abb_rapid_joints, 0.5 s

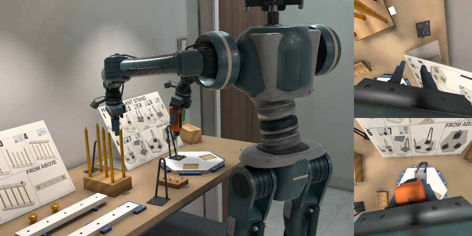R joints 66 -5 -76 68 -128 79 -149, 510 133 197, 26 19 -95, 62 -78 1, 42. L joints 85 52 -103 70 -87 65 101, 563 383 182, 14 -5 -99, 98 -11 14, 40. Torso joints 502. Base. Camera -1093 923 647, 87 -43 -24, -46 -89 -4
T_ROB_R: MoveAbsJ [66.2,-5.3,-76.3,68.3,-128.4,79.0,-148.7], vmax, fine, tool0;
T_ROB_R: g_MoveTo 41.8;
T_ROB_L: MoveAbsJ [84.9,52.1,-102.8,70.0,-87.0,64.8,101.4], vmax, fine, tool0;
T_ROB_L: g_MoveTo 40.4;
Set_torso [501.7];
Set_base [0.0,0.0,0.0];

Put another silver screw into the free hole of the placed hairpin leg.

T_ROB_R: MoveAbsJ [66.3,-5.2,-76.3,68.5,-128.4,79.1,-148.7], vmax, fine, tool0;
T_ROB_R: g_MoveTo 32.0;
T_ROB_L: MoveAbsJ [85.3,50.7,-102.1,58.3,-87.2,66.7,114.3], vmax, fine, tool0;
